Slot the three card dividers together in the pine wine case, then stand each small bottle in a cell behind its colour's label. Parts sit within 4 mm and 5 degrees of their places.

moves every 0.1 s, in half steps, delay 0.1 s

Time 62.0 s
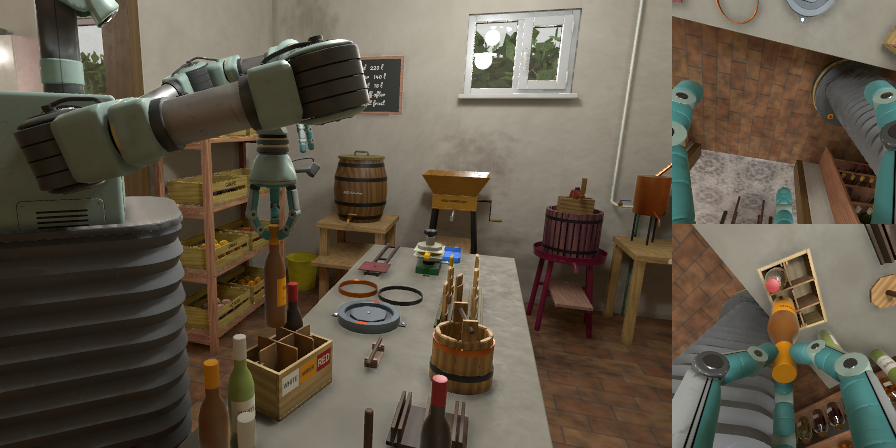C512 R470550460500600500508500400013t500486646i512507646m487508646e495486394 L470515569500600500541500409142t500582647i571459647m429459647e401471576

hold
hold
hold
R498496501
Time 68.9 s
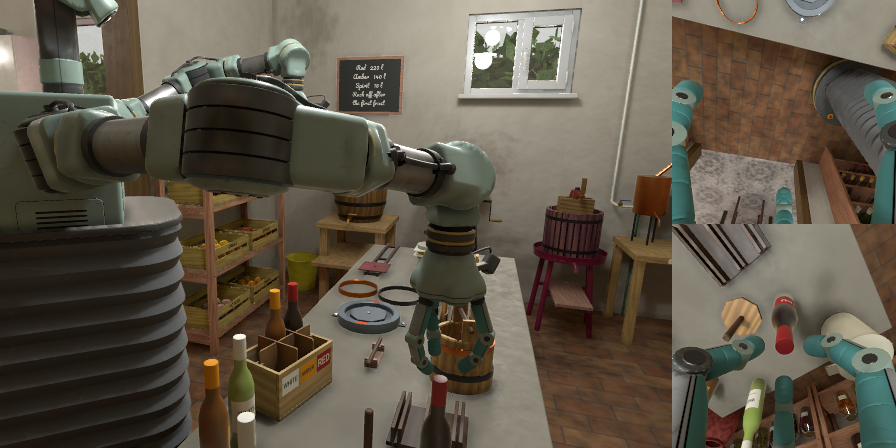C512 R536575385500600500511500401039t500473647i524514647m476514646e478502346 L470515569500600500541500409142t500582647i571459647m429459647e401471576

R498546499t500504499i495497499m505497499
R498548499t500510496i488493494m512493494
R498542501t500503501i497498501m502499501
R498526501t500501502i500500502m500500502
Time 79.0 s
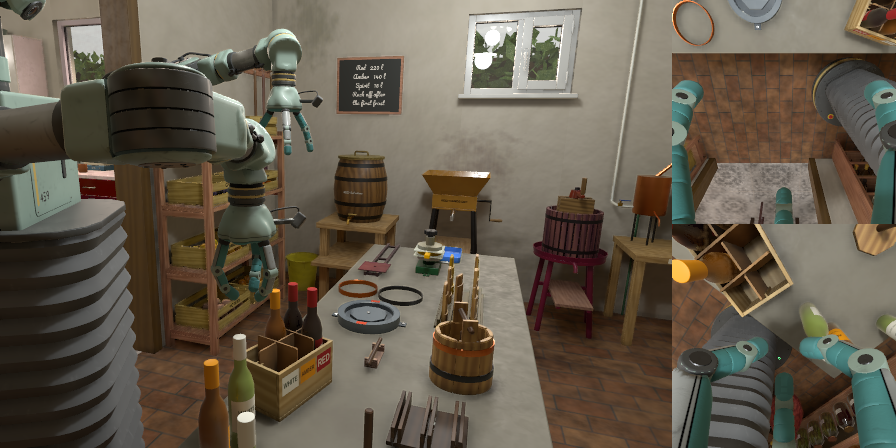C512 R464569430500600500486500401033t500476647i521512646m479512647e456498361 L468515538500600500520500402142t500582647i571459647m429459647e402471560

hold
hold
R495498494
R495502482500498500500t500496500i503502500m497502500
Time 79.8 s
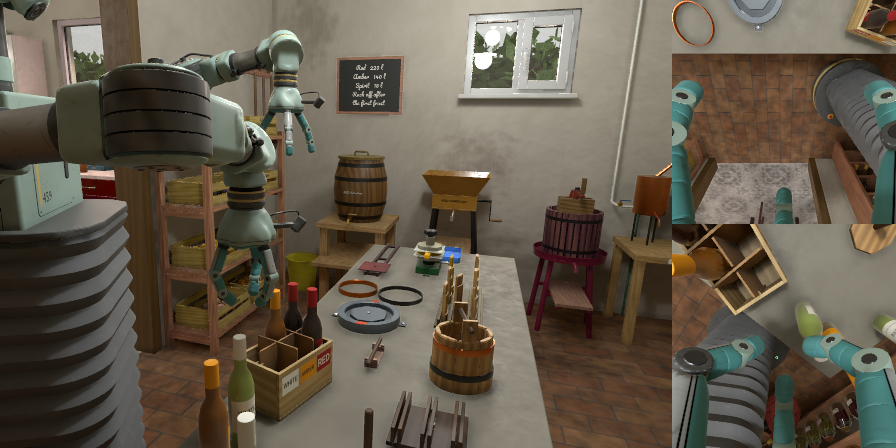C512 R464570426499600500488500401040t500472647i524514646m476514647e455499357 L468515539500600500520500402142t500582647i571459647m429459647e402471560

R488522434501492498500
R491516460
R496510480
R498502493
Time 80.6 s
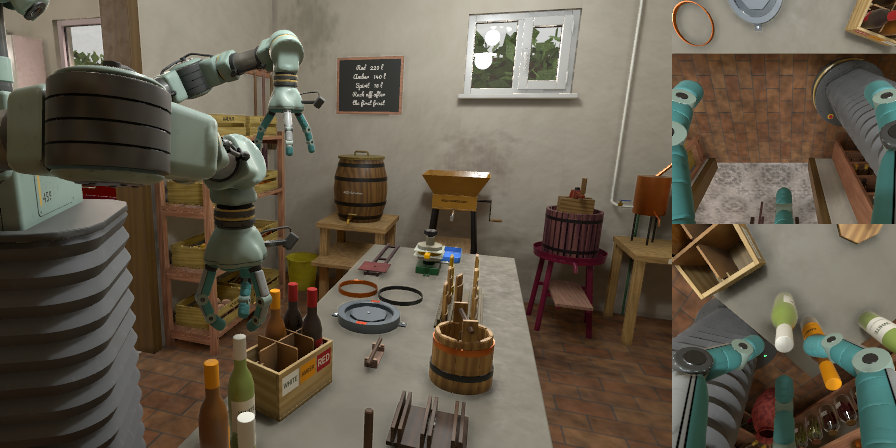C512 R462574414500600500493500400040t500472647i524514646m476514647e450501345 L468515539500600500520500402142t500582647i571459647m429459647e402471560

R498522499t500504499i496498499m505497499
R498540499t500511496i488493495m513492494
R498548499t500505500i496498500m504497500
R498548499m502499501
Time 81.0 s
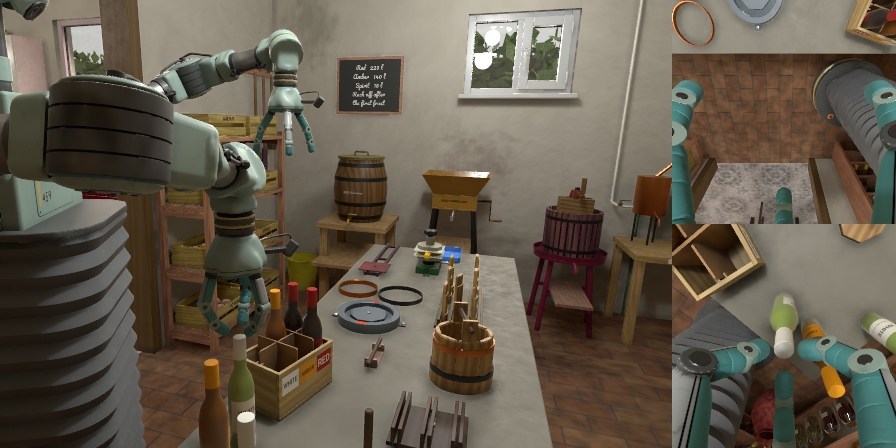C512 R462578414500600500493500400023t500480645i517510644m484509644e450502346 L468515538500600500520500402142t500582647i571459647m429459647e402471560

R498542499t500501502i500500503m499500503
R496528499t500504500i498499501m503499501
Rt500505500i496498500m504498500
Rt500505500i495497500m505497500
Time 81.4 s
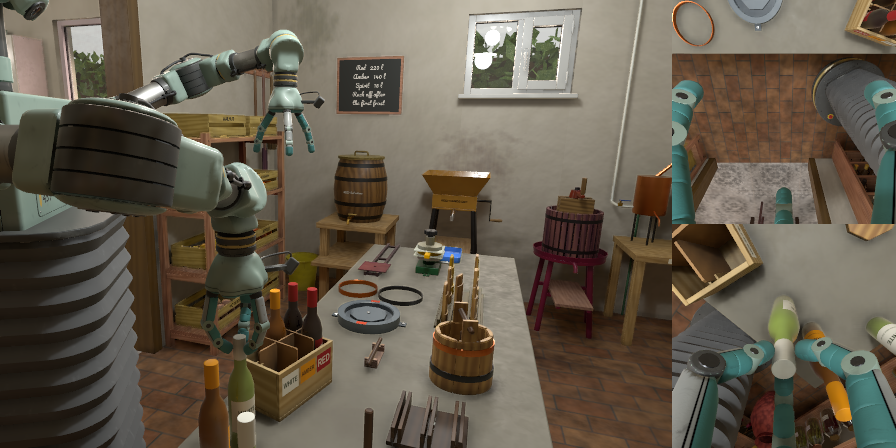C512 R462585414500600500493500400020t500483647i517510647m485509647e451507346 L468515538500600500520500402142t500582647i571459647m429459647e402471560

Rt500499500m500499500
Rt500504498i495497497m505497497
Rt500514493i484491490m517490490
Rt500522488i476486483m526485482
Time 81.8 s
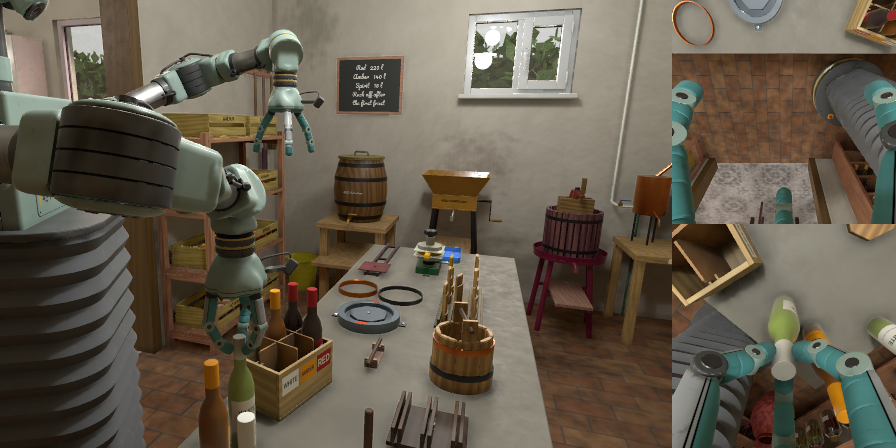C512 R462585414500600500493500400016t500484646i514508647m487508646e451507346 L468515539500600500520500402142t500582647i571459647m429459647e402471560

R498498499t500518491i480489487m521488486
Rt500517491
Rm520487487
Ri480488487
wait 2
R499498502
hold
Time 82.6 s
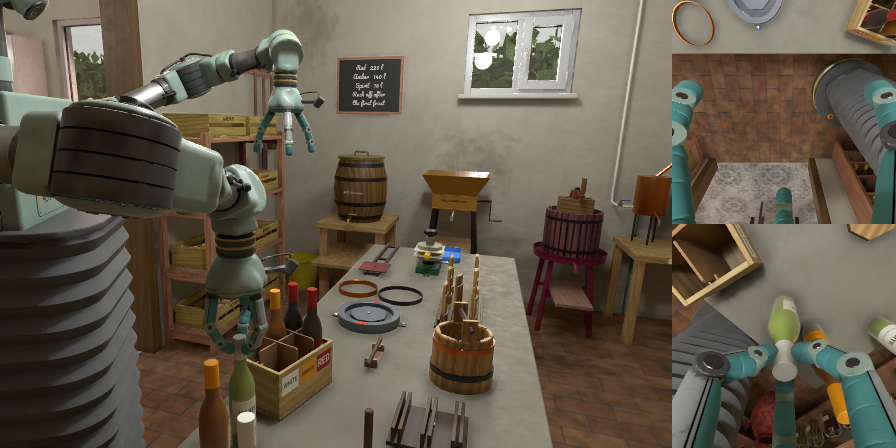C512 R462585414500600500493500400014t500485646i513508646m488508646e451507346 L468515538500600500520500402142t500582647i571459647m429459647e402471560

hold
hold
hold
R496480499
R496460499
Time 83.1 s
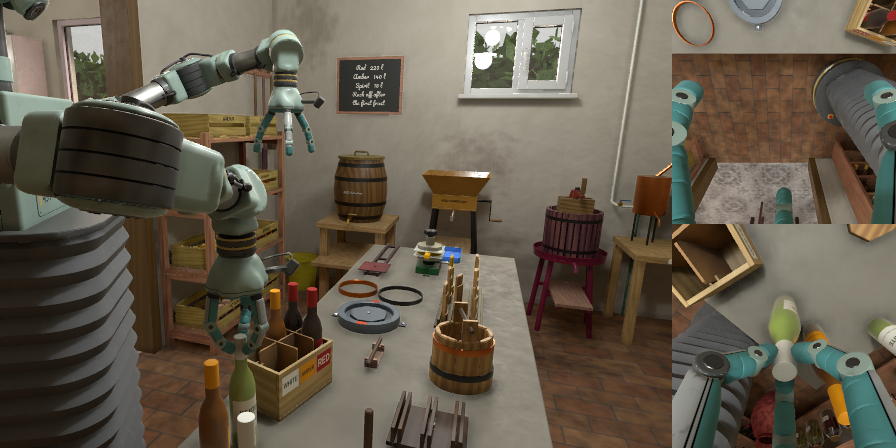C512 R462585414500600500493500400014t500485646i513508646m488508646e451507347 L468515538500600500520500402142t500582647i571459647m429459647e402471560

R498426501500496500500t500518491i479487486m521486485
R498398508500494500500t500520489i476486483m524484482
R499376518500492500500t500522487i474484481m526483480
R499368533500490500500t500523486i473484479m527482478
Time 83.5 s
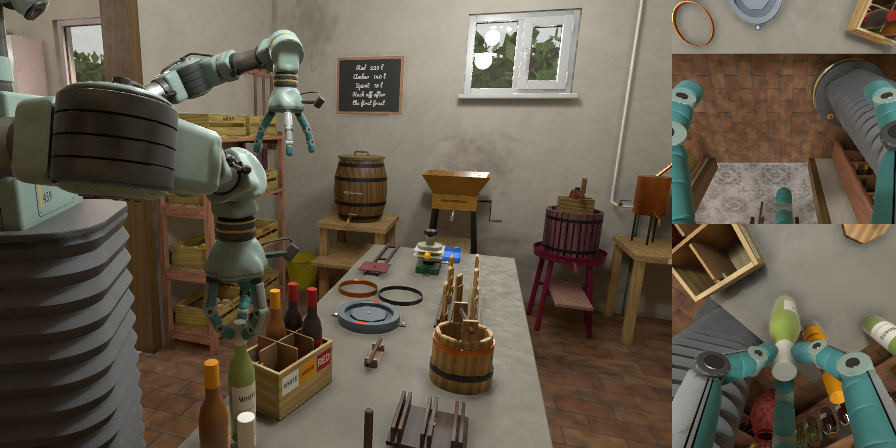C512 R462577414500600500495500400014t500486646i513508646m488508646e450502346 L468515538500600500520500402142t500582647i571459647m429459647e402471560

R500372554500490500500
R501384575500490500500
R502408599500490500500
R503430618500490500500
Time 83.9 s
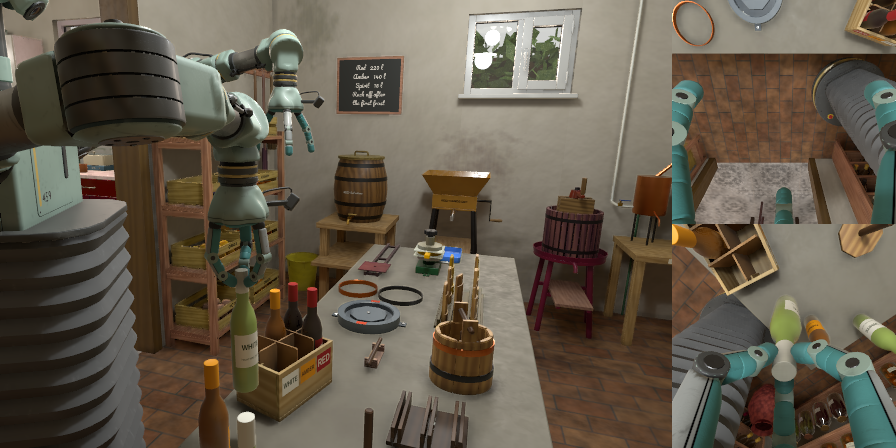C512 R462557421500600500500500400013t500486646i513508646m488507646e451490352 L468515538500600500520500402142t500582647i571459647m429459647e402471560

R503454624500490500500
R501472621500490500500
R499492596
R498506568
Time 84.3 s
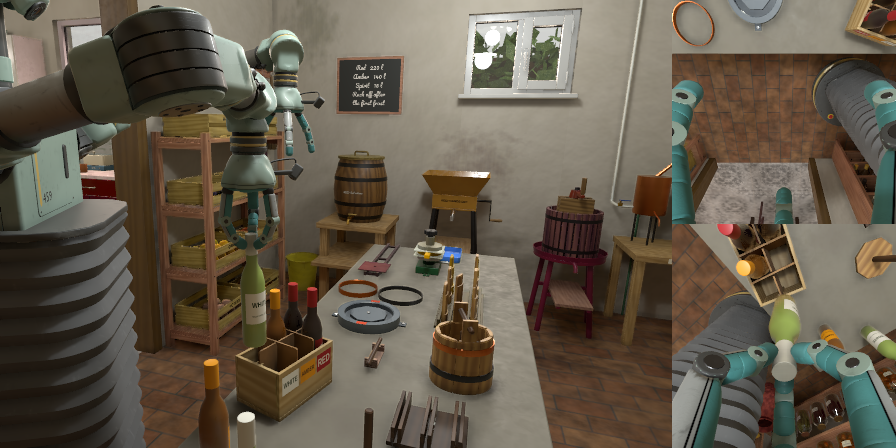C512 R463548440500600500506500400013t500486646i513508646m488507646e456484370 L468515539500600500520500402142t500582647i571459647m429459647e402471560

R497508537501498498500
hold
R499500504
hold
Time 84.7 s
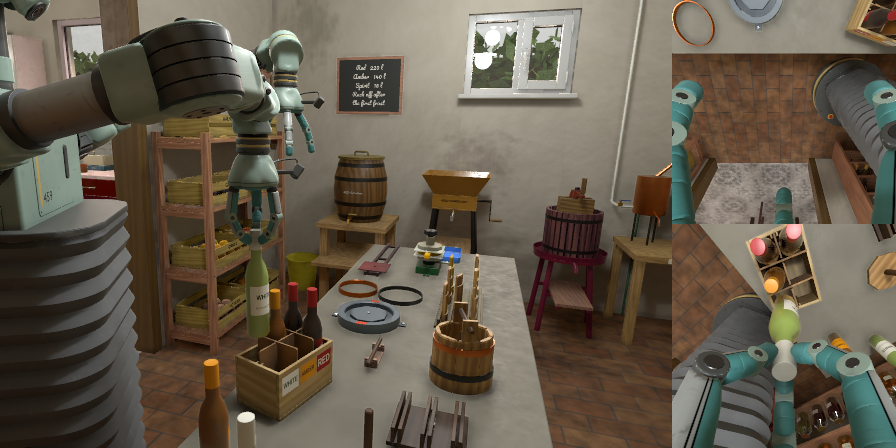C512 R463550449500600499507499400013t500486646i513508646m488507646e458485379 L468515539500600500520500402142t500582647i571459647m429459647e402471560

hold
hold
R497500497501500502500
R495506494
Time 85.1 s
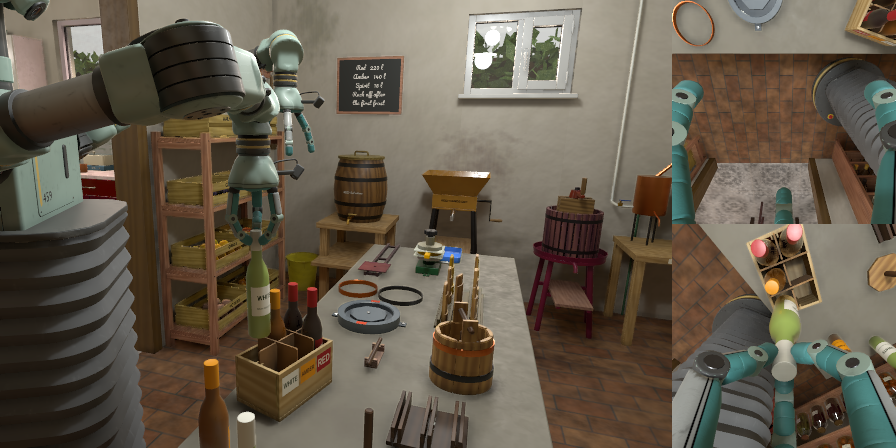C512 R463550450500600500507500400013t500486646i513508646m488507646e458485379 L468515539500600500520500402142t500582647i571459647m429459647e402471560

R495514494
R497522495
R497530497
R499540498
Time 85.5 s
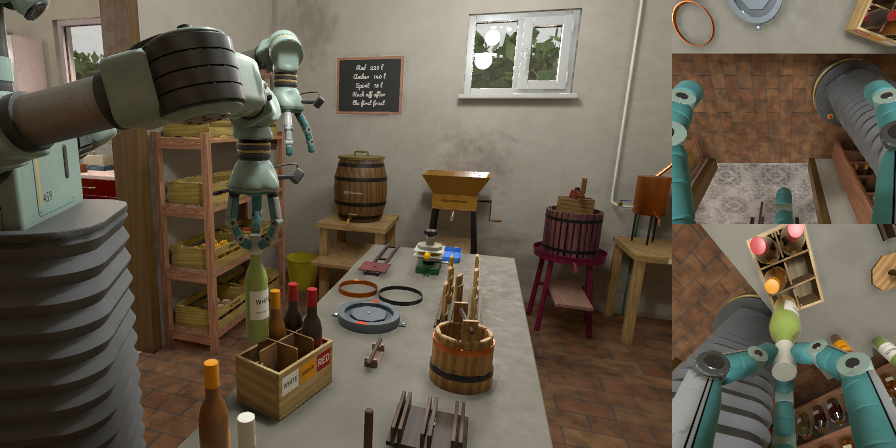C512 R463553449499600500507500400013t500486646i513508646m488507646e459487379 L468515539500600500520500402142t500582647i571459647m429459647e402471560

R496558499
R499576498
R497594497i474483480m527482479
R497602497
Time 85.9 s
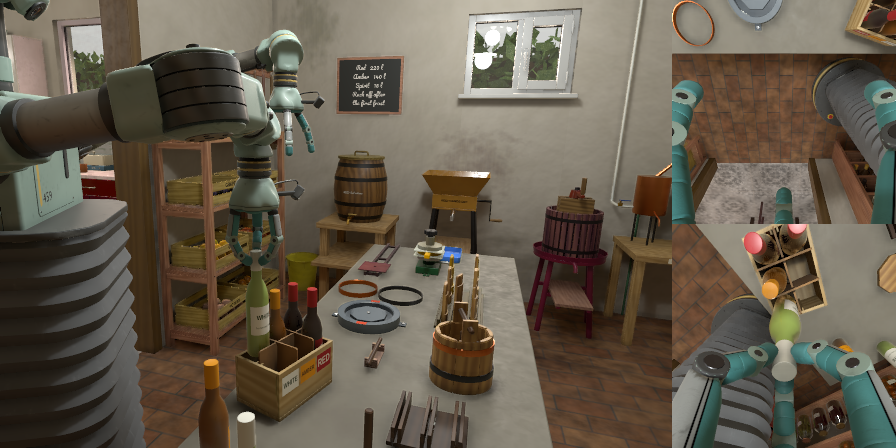C512 R463561449499600500507500400013t500486646i513508646m488507646e460493379 L468515539500600500520500402142t500582647i571459647m429459647e402471560

R497594497
R496578499502500501500
R496556499
R496542499t500518490i479487486m521486485
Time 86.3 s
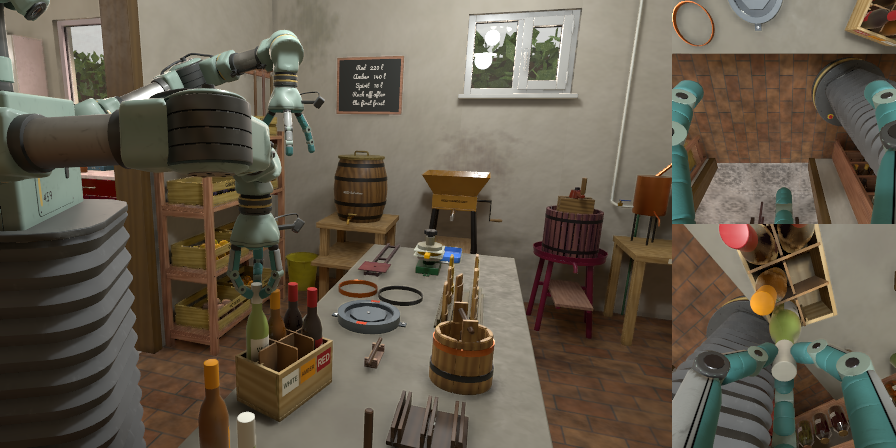C512 R463577449499600500507500400013t500486646i513508646m488507646e461503380 L468515539500600500520500402142t500582647i571459647m429459647e402471560

R499524498t500506497i493495496m508495496
Rt500499500i501500500m499500500
Rt500498500i502501500m498501500
R499500498t500497500i502501500m498501500
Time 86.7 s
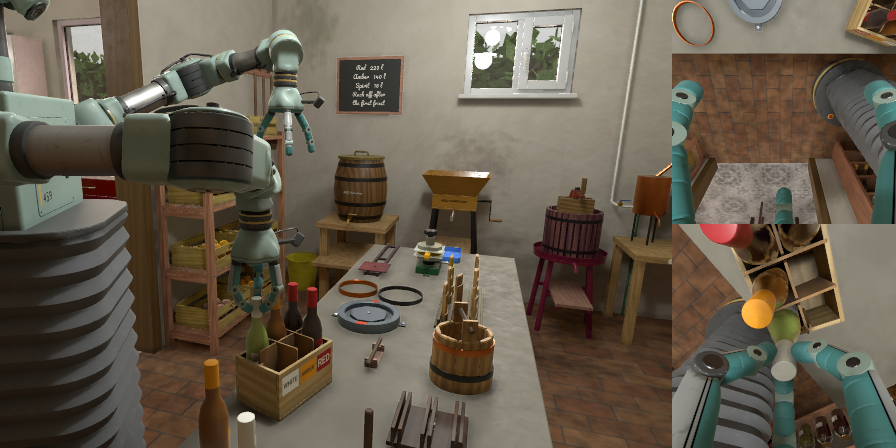C512 R463583449499600501507501400016t500484646i514508646m487508646e461507380 L468515539500600500520500402142t500582647i571459647m429459647e402470560

Rt500497500i503502500m497502500
Rt500493500i506504500m493504500
Ri505503500m493504500
Rm496502500
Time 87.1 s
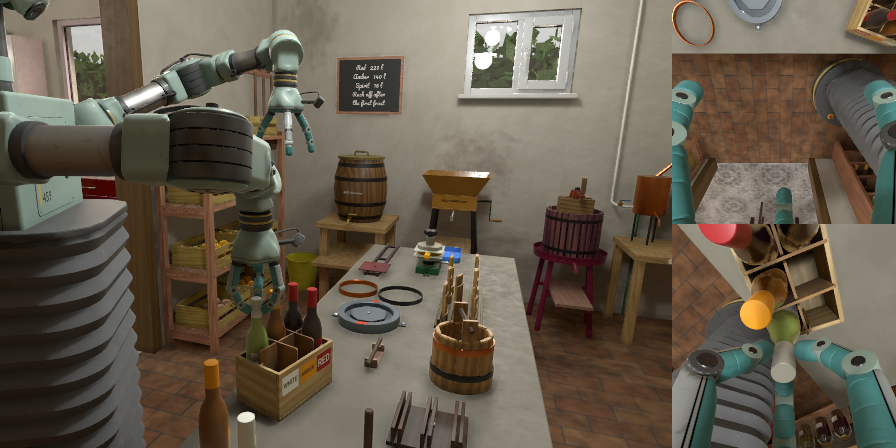C512 R463583449499600501507501400025t500480646i518510646m483510646e462507380 L468515539500600500520500402142t500582647i571459647m429459647e402471560

hold
hold
R497498497
hold
R497498497
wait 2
R497480497
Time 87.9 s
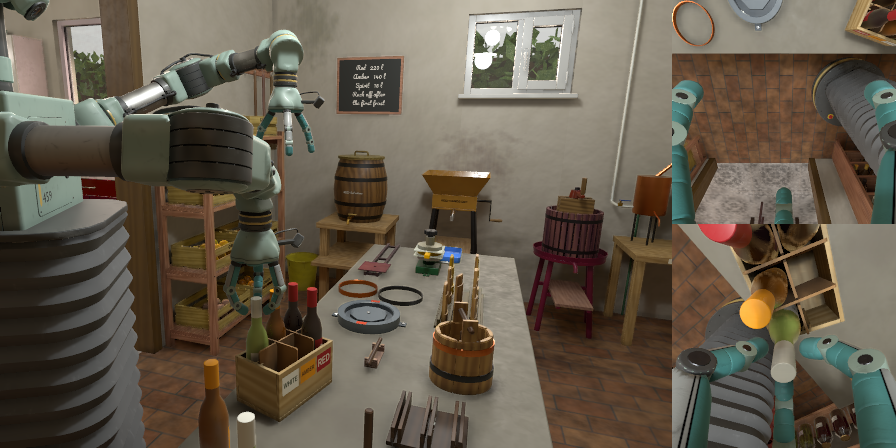C512 R463583449499600501507501400033t500476646i521512646m479512646e461507380 L468515539500600500520500402142t500582647i571459647m429459647e402471560

R497464497t500496500i503502500m497502500
R498442493
R497430482
R491432452
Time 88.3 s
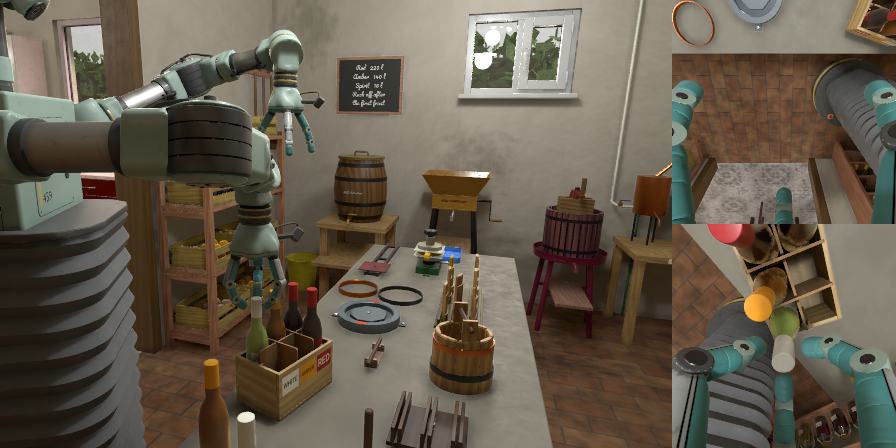C512 R463579449499600501507501400038t500473646i523513646m477513646e461504379 L468515539500600500520500402142t500582647i571459647m429459647e402471560

R486442421498498499500
R483458390
R481472373500498500500
R480486365500498500500
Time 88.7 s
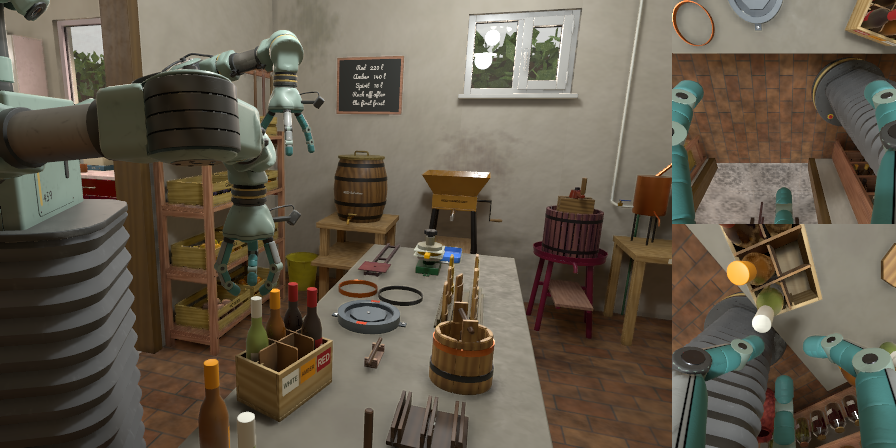C512 R462570439499600500508500400040t500472646i524514646m476514647e459498369 L468515539500600500520500402142t500582647i571459647m429459647e402471560

R478494362500498500500
R478500364
R477504366498498499500
R478510370498498499500
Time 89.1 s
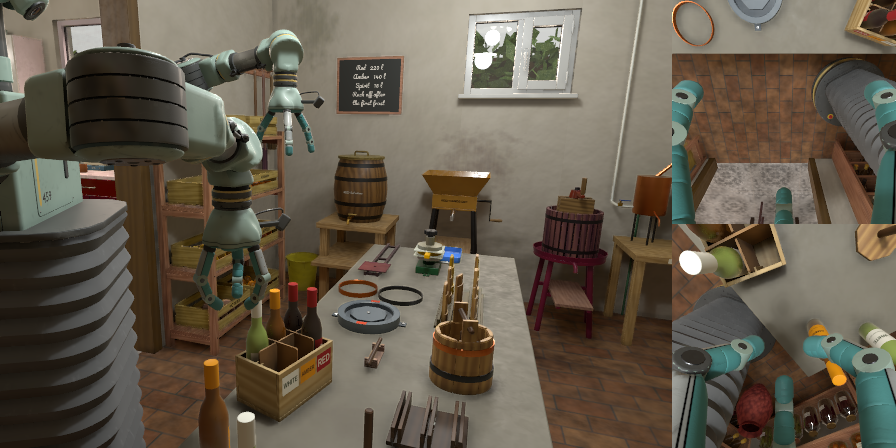C512 R459568417499600501509501400040t500472646i524514646m476514647e451496348 L468515538500600500520500402142t500582647i571459647m429459647e402471560

R479516381
R484524408500498500500
R488528436
R494522465
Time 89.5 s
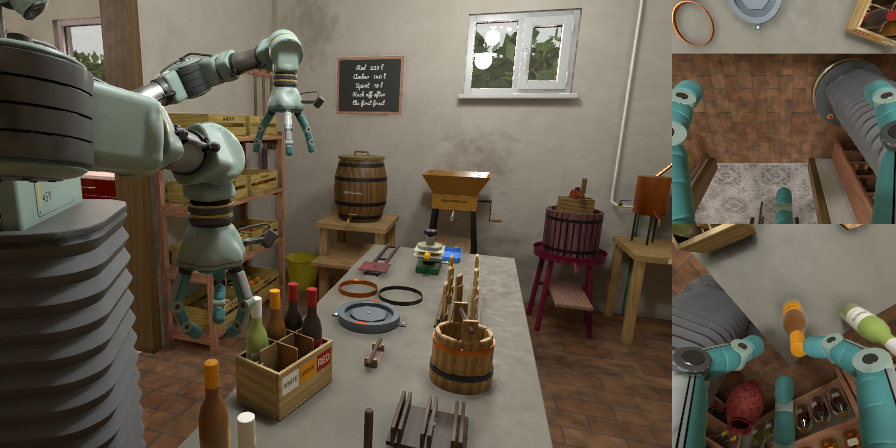C512 R457571398500600500510500400040t500472646i524514646m476514647e439498331 L468515538500600500520500402142t500582647i571459647m429459647e402471560

R496512484498498499500
hold
hold
R498498501
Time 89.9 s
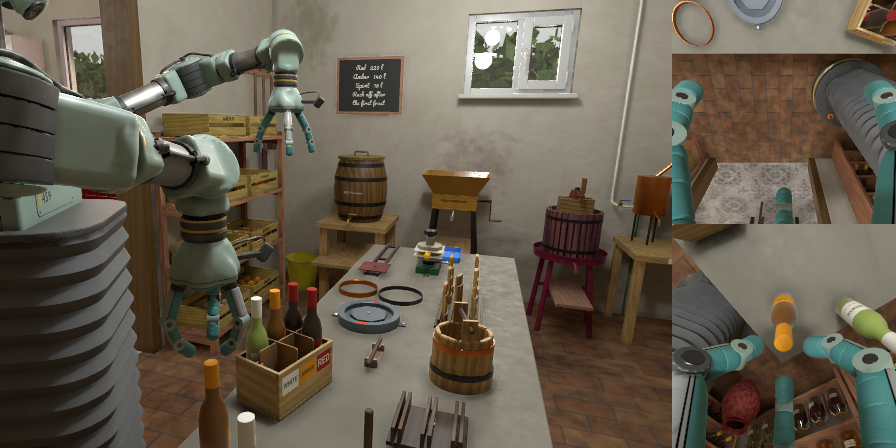C512 R456574393500600500511500401040t500472646i524514646m476514647e436500327 L468515538500600500520500402142t500582647i571459647m429459647e403471560

hold
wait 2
R499498502
R499498504
hold
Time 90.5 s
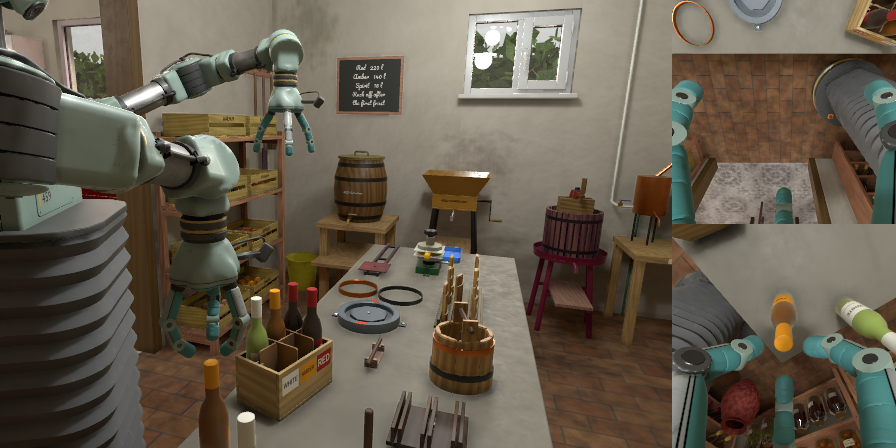C512 R456574394500600500511500401040t500472646i524514646m476514647e436500327 L468515538500600500520500402142t500582647i571459647m429459647e402471560

hold
hold
hold
R498510499t500501500m501499500
R498522499t500507498i492495497m509495497
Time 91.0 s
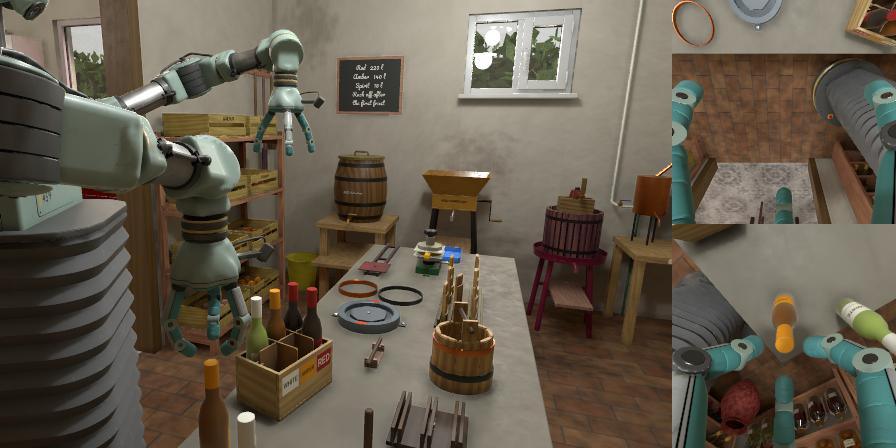C512 R456574394500600500511500401040t500472646i524514646m476514647e437500328 L468515538500600500520500402142t500582647i571459647m429459647e402471560

R498538499t500503500i498499500m503498500
R498546499t500504499i495497499m505497498
R498548499t500510497i488493495m512493495
R498542499t500503501i498499501m502499501
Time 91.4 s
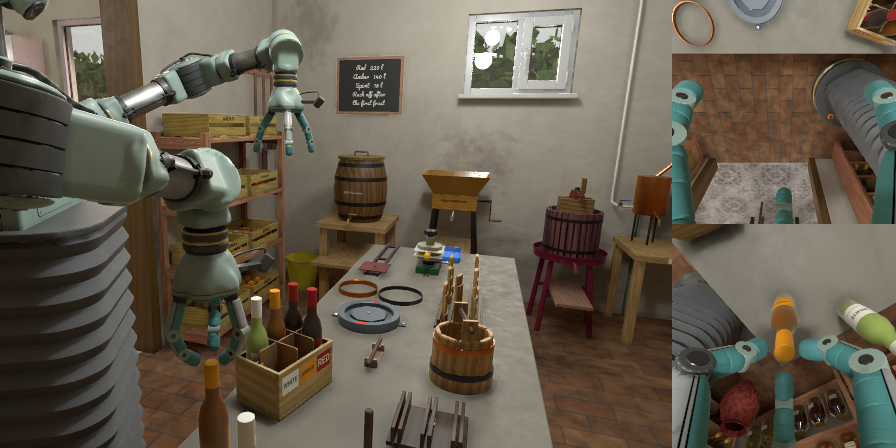C512 R456579394500600500511500401031t500476646i520512645m481511645e437503328 L468515538500600500520500402142t500582647i571459647m429459647e402471560

R496528501t500501502i500500503m500500503
Rt500498501i501501502m499501502
Rt500511495i486492493m514492493
Rt500521489i474485483m525485483
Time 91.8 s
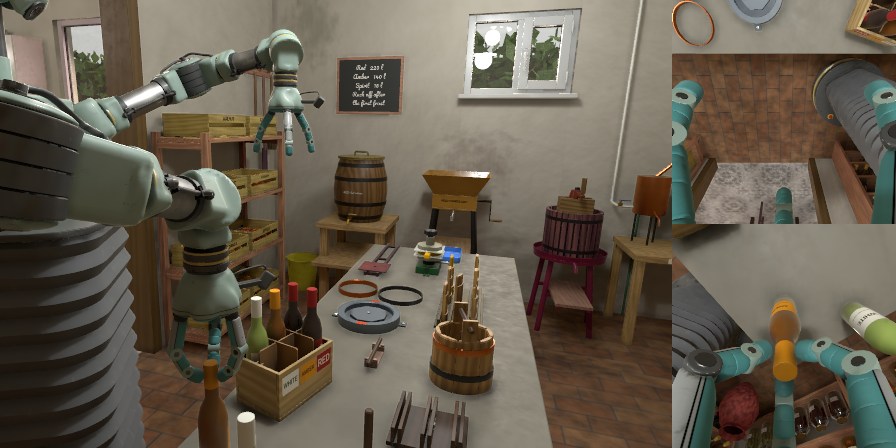C512 R456585394500600500511500401023t500480646i517510646m484510646e438506329 L468515538500600500520500402142t500582647i571459647m429459647e402471560

R498498499t500521489i474485481m527485481
hold
hold
R498478499
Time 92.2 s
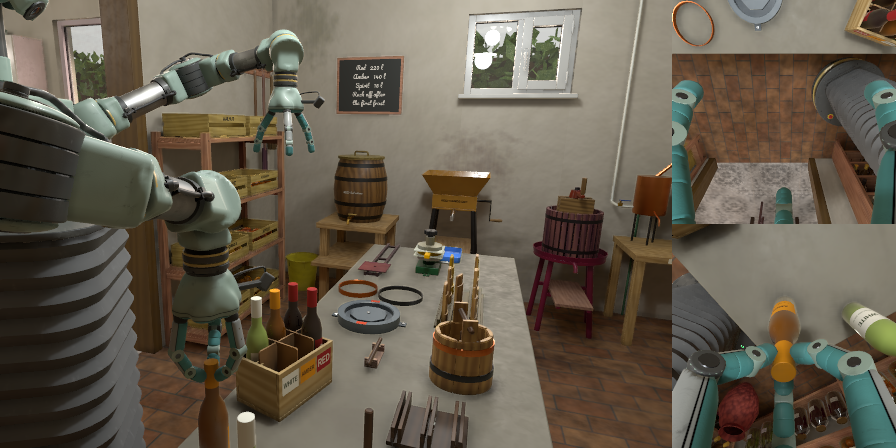C512 R456585394500600500511500401013t500485644i513507644m488507645e438506329 L468515538500600500520500402142t500582647i571459647m429459647e402471560

R501454504
R506422521
R515400540500502500500e523442534
R528390569
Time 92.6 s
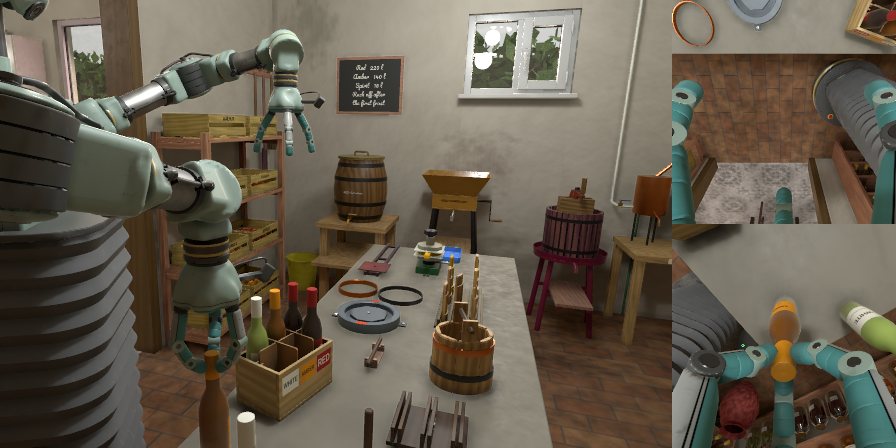C512 R457580394500600500511500401014t500485644i513507644m488507645e438504329 L468515538500600500520500402142t500582647i571459647m429459647e402471560

R539394593
R546408612500502500500
R551422622
R554432629
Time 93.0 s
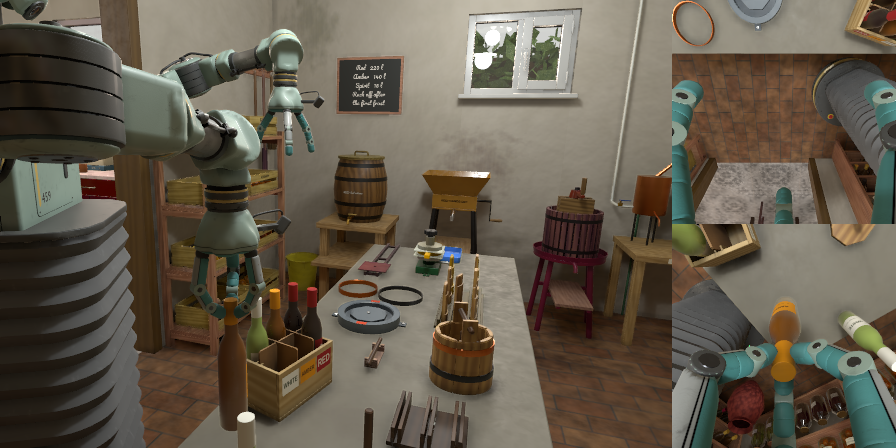C512 R462564407500600500510500401013t500485644i513507644m488507645e445494340 L468515538500600500520500402142t500582647i571459647m429459647e402471560

R553440631500502500500
R553442631
R553446631
R554452629i475487482
